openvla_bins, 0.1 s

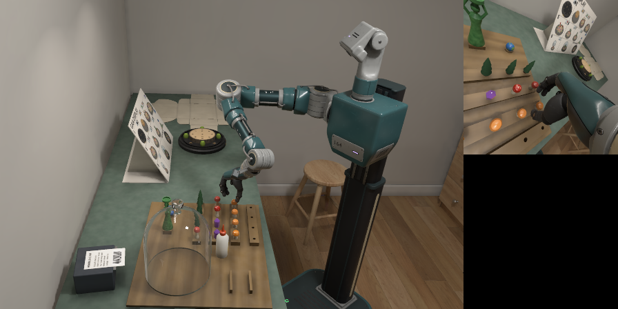R -1 151 1507, -5 87 49, -73 -37 58, 41, tips 15 19 125, 24 75 126, 7 74 125, -10 40 66, -21 39 60. Base. Camera 965, 6 -87 -49

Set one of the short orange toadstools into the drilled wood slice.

131 139 109 130 121 125 107 128 128 128 128 128 128 128 128 128 128 128 128 128 128 128 128 128 128
